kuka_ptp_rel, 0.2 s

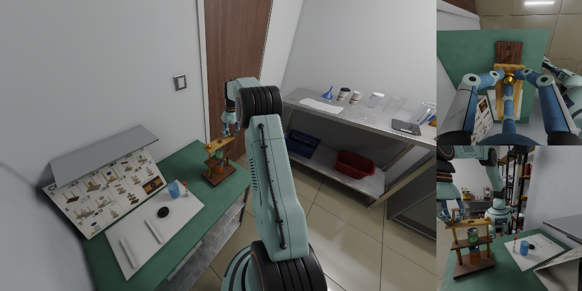R joints 35 40 65 3 71 169, 512 -348 289, 1 0 -100, -91 42 0, 20, tips 0 -18 147, 15 10 146, -17 9 147. Torso joints 319. Base. Camera 32 154 781, 58 -51 -64, -66 -75 0

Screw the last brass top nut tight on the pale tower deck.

PTP_REL {A1 0.01, A2 0.01, A3 -0.02, A4 0.02, A5 0.02, A6 -0.51}
GRIP(5.7)
SET_thumb({thumb_x 0.0, thumb_y -3.6, thumb_z 1.6})
SET_index({index_x 4.6, index_y 2.0, index_z 3.0})
SET_middle({middle_x -4.4, middle_y 3.1, middle_z 3.0})
